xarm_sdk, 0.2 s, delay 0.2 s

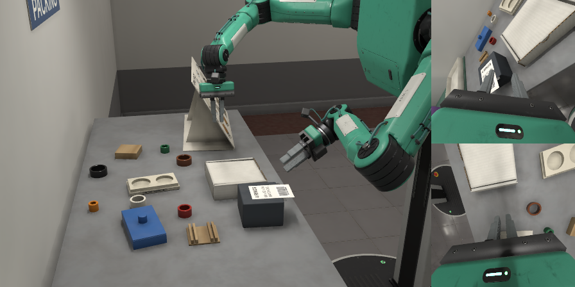R 606 -177 966, 0 19 -98, 100 1 0, 13. L 452 108 914, 83 13 -54, -41 -51 -76, 40. Base. Camera 841 1317 1494, -14 -92 -38, -99 16 -2
right.set_servo_cartesian([605.7, -177.3, 965.8, -179.8, -10.8, 90.3])
right.set_gripper_position(99)
left.set_servo_cartesian([451.6, 107.6, 913.8, -125.3, -21.4, -66.3])
left.set_gripper_position(307)
base.move(0.0, 0.0, 0.0)

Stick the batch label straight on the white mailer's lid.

right.set_servo_cartesian([604.0, -191.8, 970.9, -179.7, -9.8, 90.2])
left.set_servo_cartesian([430.3, 168.0, 913.4, -109.3, -7.1, -88.1])
